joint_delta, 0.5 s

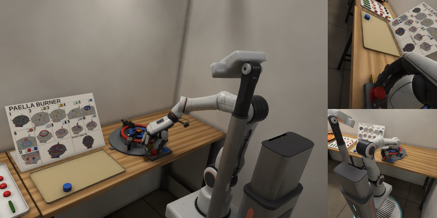R joints 5 -16 132 24 69 -110, 421 108 40, -1 2 -100, 42 91 1, 21, tips 20 47 175, 37 90 177, 8 87 175, -14 61 80, -31 60 72. Torso joints 301. Base. Camera -480 796 760, 72 -57 -39, -58 -81 12

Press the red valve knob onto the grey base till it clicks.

R497496495487509509485t507544479i494475490m499482492r500500500l501499501 B500500500
